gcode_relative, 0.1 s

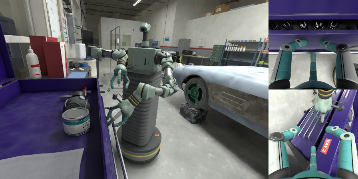R 542 69 176, 62 35 -70, 73 -58 36, 80, tips 0 -48 146, 41 24 147, -42 24 147. L 733 148 39, 50 -52 -70, -37 -85 36, 40, tips 0 30 147, 26 -14 147, -22 -13 147. Camera 1188 506 427, -84 -43 -33, -47 88 5

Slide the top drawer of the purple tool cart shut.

T1 G91 G1 X0.0 Y0.0 Z0.0 A0.0 B0.0 C0.0 S80.1
T2 G91 G1 X1.8 Y-1.9 Z0.0 A0.0 B0.0 C0.0 S43.7
T2 M100 (index) -1.6 0.7 0.0
